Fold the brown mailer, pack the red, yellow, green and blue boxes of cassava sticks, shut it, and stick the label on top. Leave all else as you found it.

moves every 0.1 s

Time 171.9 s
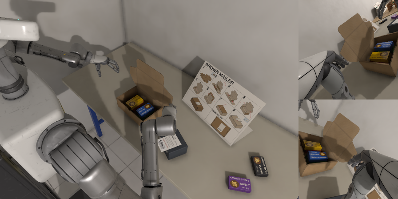C548 R519718412506597525520474594104t509490633i525612635m507612635r489613631e496710296 L432718507526597503404526487104t509510633i525388635m506387636r488387632e317644478

Le495526490
Le496533487
Le498538485
Le500542482
Le503546480
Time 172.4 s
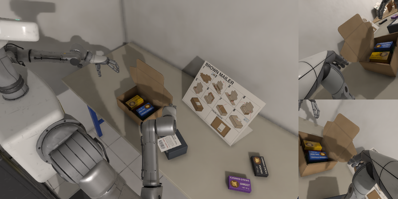C548 R519718412506597525520474594104t509490633i525612635m507612635r489613631e496710296 L432718507526597503404526487104t509510633i525388635m506387636r488387632e315660471

Le508548478
Le513551476
Le518551474
Le522548475
Le517530484
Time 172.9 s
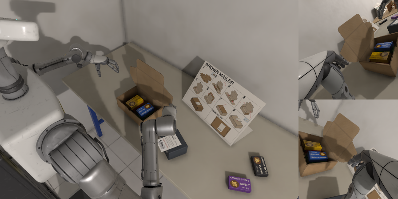C548 R519718412506597525520474594104t509490633i525612635m507612635r489613631e496710296 L431718507526596503404526487104t509510633i525388635m506387636r488387632e321685458

hold
hold
hold
R493487505503504498500t501506501i500494501m500496501r500497500 L505500493503505501500t501495501i500502501m500503500r500503500
R486474512507508497500t501509501i500491501m500492501r500494500 L511502487506510501500t501493501i500506501m500507500r500506500
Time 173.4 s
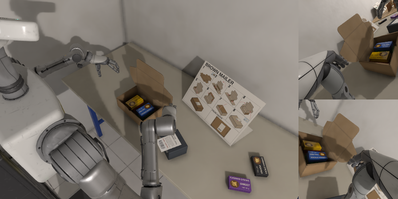C548 R518717413507596526522473594104t509491633i525611635m507612635r489612631e495710297 L432718506525597504404526490104t509509633i525388635m506387636r488387632e323688456

R480465517509512495500t502512501i500489501m500490501r500491500 L515503484508513501500i500509501m500510500r500509500
R477461520510513494500t502511500i500490500m500489500r500490500 L517504482509514502500t501496500i500504500m500504500r500504500
R475459522511514494500t502511500i500490500m500489500r500489500 L518504481509516502500t501497500i500502500m500504500r500504500
R475458523511514494500t502510500i500490500m500489500r500489500e471510545 L519504480509516502500t501497500i500502500m501503500r500503500
R477459526511514493500t502511500i500490500m500489500r500489500e492501542 L519504480509516501500
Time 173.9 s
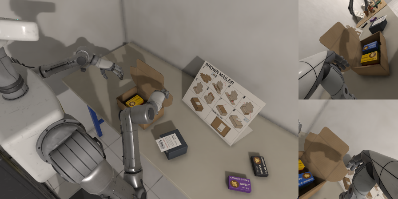C548 R508697424523589540539454580069t512509634i525594636m507595636r489597631e479718317 L441721498524596513404522519088t510501634i525396636m506397636r489396631e327687461

R479462530511514493500t501504500i500491500m500490500r500489500e511493541 L520503480509517501500m500502500r500502500
R485470538511514493500t501503500i500496500m500495500r500495500e522487543 L520504479509517502500t500496500i500499500
R491478545511514493500t500503500i500497500m500496500r500496500e526482546 L520504480510516502500t500486501i500505501m500504500
R494484549511514494500t500510499i499495499m500497499r500498500e527477549 L519505481510516502500t500500499i500500499m500500499
R495487550511513494500t500499500i500499500m500499500r500499500e528472550 L518506481509516502500t500496500i500502500m500502500
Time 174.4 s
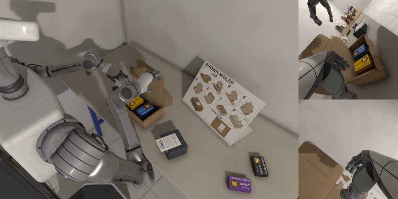C548 R502682446545576546550435557051t513517634i525584636m507585636r489586631e488711340 L451724489526594522414512549075t512492635i525401637m507401635r489398631e336687465

R500491551508508496500t500501500i500499500m500499500r500499500e523471547 L517508482509516501500t499508499i500498499m500498500
R505499548504503498500t500497500i500502500m500501500e512477538 L516512483509516501500
R510516534e504489518 L515519485508515502500
R512532519e501500500 L513524488507512502500
R511538508e500505491 L510528493504507501500
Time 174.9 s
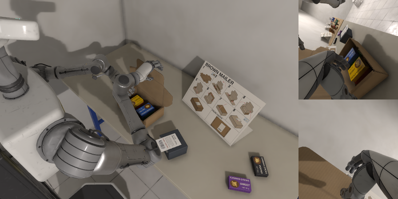C548 R505686467552571548552429548052t513517634i525585635m507585635r489586631e494703354 L460733482530591528430501571084t510499634i525399636m506399635r489398631e344688467

R507534502e499505491 L507529495
R503521499e499503494 L505526498
R500508498501500500500e500501497 L503520498
R498501497505500495500 L501510499
R497501495509500490500 L500505499501500500500
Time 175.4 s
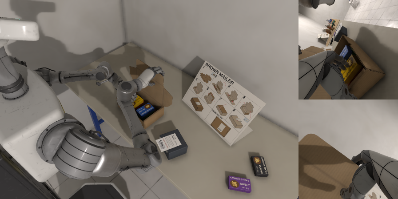C548 R506696468554568550550427546052t513517634i525585635m507585635r489585631e494704351 L462743481531591528432501573085t510499634i523398635m506399635r489398631e348692465

R497503494512500488500 Li502501500
R497504495512500488500
R497503495512500487500 Li503501500
R496503495512500487500
R496504495512499487500 Li503501501
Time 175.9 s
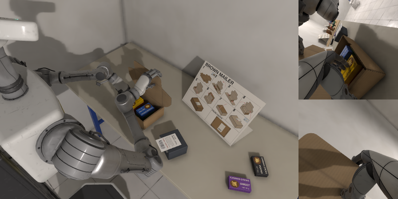C548 R504696466567542561531409529053t513517634i525586635m507585635r489585631e495705347 L462744481532591528432502573085t510499634i524399635m506399635r489398631e348692465

R497504496512499487500i500498500
R498505496512500487500t500501501e507494506
R498505496512500487500 Li503501501
R498507496512500487500i501496500
R498507497511500488500 Li504501500
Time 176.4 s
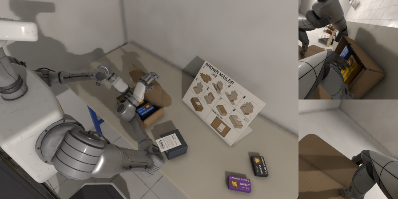C548 R502697464573513567509401509052t513518634i525587635m507585635r489585631e497703349 L462743481532590528432502573085t510499634i524399636m506399635r489398631e348692465

R500505498507500492500t500499500i500495500
Rt500498500
Ri500494500
Rt499497500
R501502499t499495500i500496500m500501500r500502500 Li504502501
R500505498t498491500i500500501m500505500r500505500
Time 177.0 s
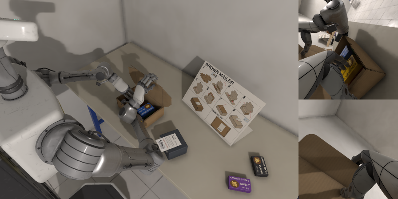C548 R502697464573504568503400503051t513518634i525586635m507585635r489585631e497703351 L463743481532590528432502573085t510499634i525398635m506399635r489398631e348692465

R499509497t498487500i499505501m500508500r500508500
R499511497t498489500i499508501m500511500r500510500 L499504499
R499512497t499491499i499510500m500511500r500511500 Li503502500
R500513497t499492500i500510500m500511500r500511500
R500513497t499493500i500507500m499508500r500508500
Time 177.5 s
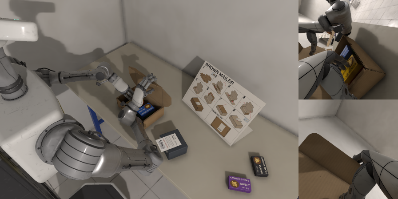C548 R500701463573503568502400502082t511503634i525604635m507598635r489599632e495704350 L463743481532590528432502573085t510499634i525398635m506399635r489398631e348692465

R500512497r500505500
R500512498i499497501
R501512498i499493502m500501500
R502512499i499492502
R502512499i500491502
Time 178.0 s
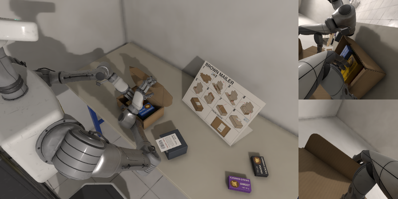C548 R500707462573503568502400502095t510497634i525611634m506605635r489605632e493705350 L463743481532590528432502573085t510499634i525398635m506399635r489398631e348692465

R502511499i500491502 Li503503501
R502511499i500492501
R502511499i500493501
R499511497499500501500
R496511494499500502500 Li503503500
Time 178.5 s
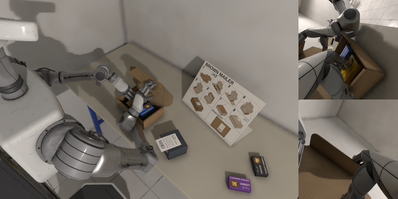C548 R500712462573503568502400502091t510497634i525603636m506605635r489605632e491706351 L463743481532590528432502573085t510499634i525399636m506399635r489398631e348692465

R495511492497501503500i500497500
R495512492496501504500
R496513493495500505500m500497500
R497514494495500505500m500496500r500498500
R498513496495501505500i500492502 Li503504501
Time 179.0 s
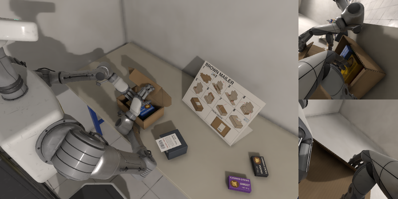C548 R496719459572512568508401508095t510497634i525608634m507609635r489606631e488709347 L463743481532590528432502573085t510499634i525399635m506399635r489398631e348692465

R499511497496501505500i499491502m500494501
R500508498i499491502m500494501
Rm500494501
Ri500493501m500495500
hold
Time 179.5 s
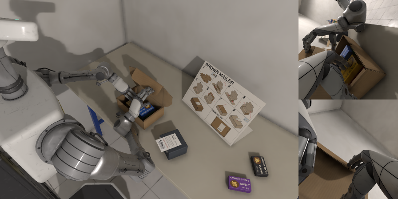C548 R495722458572516567512401511091t510497634i524604636m506604636r489605631e487710346 L463743481532590528432502573085t510499634i525399635m506399635r489398631e348692465

hold
R503492499502500497500t500501500i500499500m500499500r500498500
R504482500505500494500t501504500i500501500m500501500r500497500
R507476503506501493500t500502500m500499500r500497500 Li502504501
R509474506506501495500t500506501i500496500m500497500r500495500
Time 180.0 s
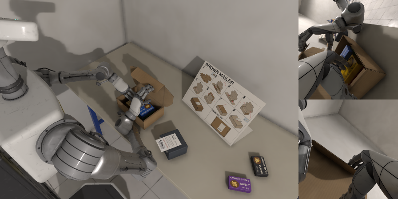C548 R496716459573508568505400506088t510500634i525604636m507604635r489602631e489708348 L463743481532590528432502573084t510499634i525399635m506399635r489398631e348692465

R509472507504500497500t500505501
R508472503t500507501i500495500m500496500r500499500 L498501499
R509479486t500507500i500496500m500496500r500498500 L494487498
R511489467t499507500i500495501m500497500r500501500 L488472500i502504500
R516496455t499494499i500503500m500502500r500502500e524500462 L478467510i500500499e481482510
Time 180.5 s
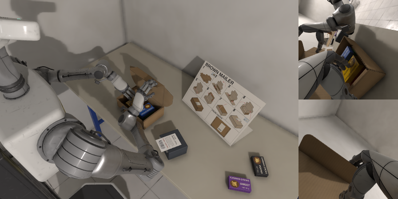C548 R501705456573504568503400503072t512509635i525597636m506598635r489599631e497706343 L460738482531591529432501573083t510499634i527402636m506399635r489398631e345690466

R522499452500500500500e526496459 L469475521500500500500i498497499e476479509
R528501453496498502500 L468485529498497497500
R530501455492495505500 L471493530496494495500
R530500456489493507500 L474497526494491492500
R530500456488492509500 L477498523493488490500i500499500
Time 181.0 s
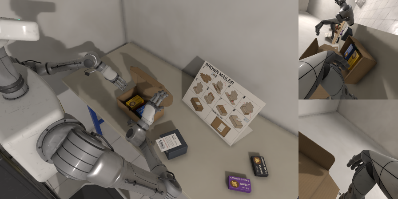C548 R515705433568517572509401514084t510501634i525601636m506601635r489601631e512701315 L446731495536590526427509568084t510499634i525400635m506399635r489398631e331682467

R532500458487491509500e535464445 L478498521492487489500
R534500466487491509500e534459455 L479498520492487488500
R536500493487492509500e529463479 L479498521492487488500
R535501521487492509500e525470504 L480498522492487489500
R532502538487491509500e522475521 L486496524493487489500
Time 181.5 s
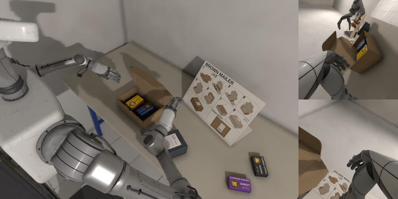C548 R532707424551545574521411539084t510501634i525601636m506601635r489601631e528683299 L435729506548585523418534546084t510499634i525399635m507399635r489398631e321684459

R528502543487492509500e520478527 L494493525493487488500
R521501543490494507500e514486533 L505488521492487488500
R513501542493496504500e507494536 L514486515492487488500
R499500535497498502500e499503534 L519485511493487488500
R487499527e495507529 L521486509493487489500
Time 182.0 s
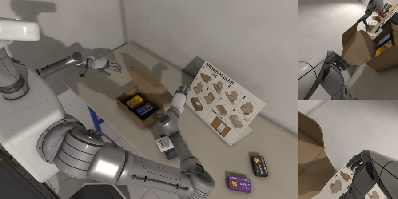C548 R541709444538561570525420555084t510501634i525601636m506601635r489601631e534677314 L438725516559577524419554523084t510499634i525399635m507399635r489398631e324690455

R487499515 L522486508492487488500
L523485509493487488500
L523486509493487488500
L524486508493487489500
L524486508493487489500
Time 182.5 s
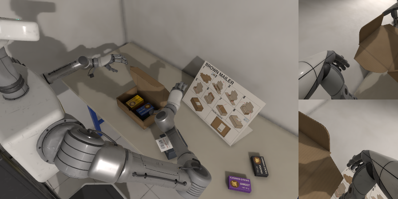C548 R537709450538561570526421555084t510501634i525601636m506601635r489601631e533678318 L451717522568567528432573493084t510499634i525399635m507399635r489398631e332697453

L525484508493488488500
L530483507495491491500
L535483503498494495500
L534487493
L527493483
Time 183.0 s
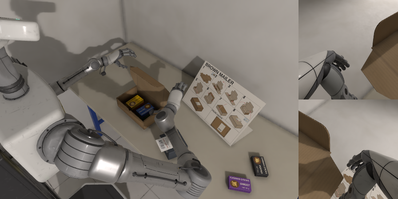C548 R537709450538561570526421555084t510501634i525601636m506601635r489601631e533678318 L467709525573561532443579478084t510499634i525399635m507399635r489398631e351708446

R499499499 L515497485
hold
hold
hold
hold
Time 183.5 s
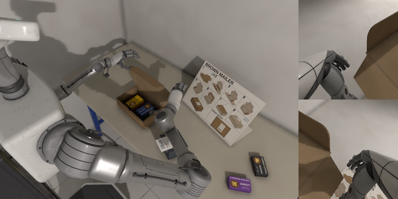C548 R537709450538561570526420555084t510501634i525601636m506601635r489601631e533678318 L471709522572561533443579478084t510499634i525399635m507399635r489398631e356711442

hold
R495499506499500501500 L508499494499500501500
R490500512497500502500 L513499489498500503500
R486500505498500502500 L506499486498500502500
R483499493499500501500 L493500484499500501500
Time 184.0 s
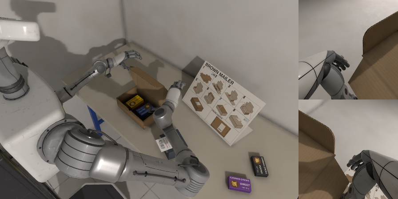C548 R534710453536563568527423557084t510501634i525601636m506601635r489601631e532679322 L474709518571563531441577477084t510499634i525399635m507399635r489398631e361713438

R481499488498500502500 L487500482498501502500
R480499491496499504500e502498499 L489499480496502505500
R480500497493498508500e505492505 L496500480493503508500t500499500
R480500503490497510500t501503500 L503501480490503511500
R478501508489498512500t501506500 L508501479489502511500t501495501e520502497
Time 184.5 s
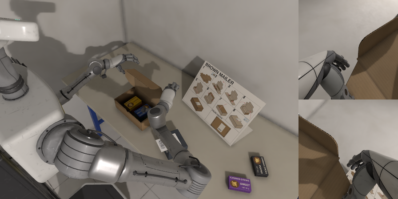C548 R525710449528573562532432565089t510496633i525601636m506601635r489601631e534677320 L469710509564573523432568473088t510503633i525399635m507399635r489398631e359715434

R479501510489498512500t501507500 L509502479489501511500t501494501e522503498
R480499512490499512500t501506500 L511500480488502511500e522500504
R482497513490498512500 L513498481489502511500t501495501
R484495514492496509500t500503501 L514496484492504509500
R486494513494493506500 L512495485494507506500
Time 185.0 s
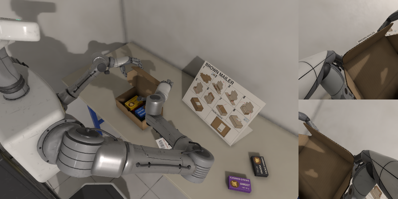C548 R515711455510587549540452578083t511502633i525601636m506601635r489601631e537670331 L475711499549587506419548466084t511498634i525399635m507399635r489398631e368714437

R491495507497495503500t500502501 L507495490497506503500
R496496502 L502496495499502501500
Rt500502500 Lt500498500
Rt500501500
hold
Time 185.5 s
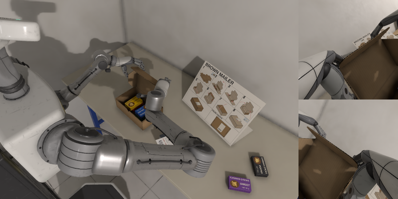C548 R513710457505588547538455581083t511501634i525601636m506601635r489601631e537668333 L476710497547588501416545469084t511498634i525399635m507399635r489398631e369713440

hold
Lt500498500
R495500498500496500500 L499500495500504500500
R489501497499489500500 L497501489500511501500t500499500
R485502496498484500500e507486498 L495502485500516501500
R484502497498482500500e507484500 L495502484500517501500
